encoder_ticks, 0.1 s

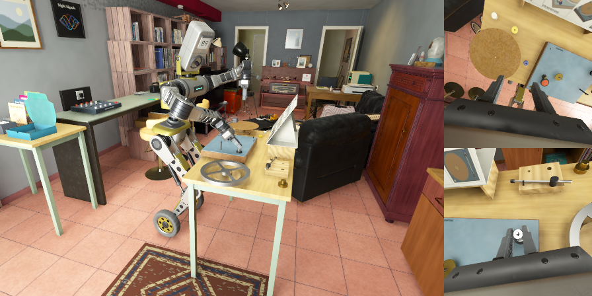R joints 86 48 -114 130 -156 61 86, 432 -116 91, 64 22 -74, 33 -94 0, 18. L joints 114 70 -87 125 -68 105 71, 320 270 292, 0 0 -100, 22 -98 0, 57. Torso joints 293. Base. Camera 837 -1321 581, -36 85 -37, 92 40 2
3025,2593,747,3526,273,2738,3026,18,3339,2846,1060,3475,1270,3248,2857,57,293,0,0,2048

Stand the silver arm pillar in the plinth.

3019,2592,747,3523,265,2737,3028,8,3340,2847,1060,3475,1271,3248,2857,57,293,0,0,2048
